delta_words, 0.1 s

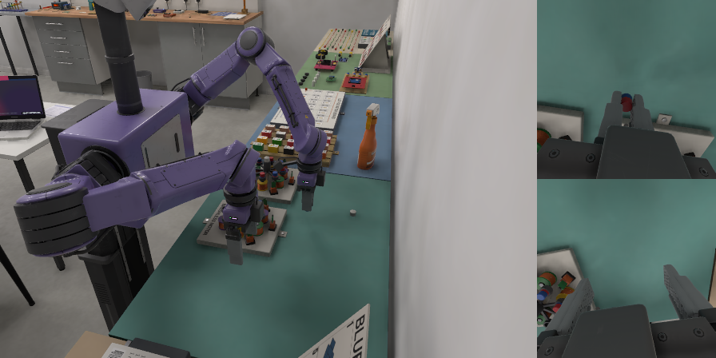R -61 586 665, 1 100 -1, -26 0 -96, 94. L 110 670 933, 1 100 0, -27 0 -96, 15. Base. Camera 732, 0 53 85, 100 1 0

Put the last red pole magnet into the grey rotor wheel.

R left 1 tipaway 0 L left 63 up 29 near 4 tipaway 0 close 15 B500500500
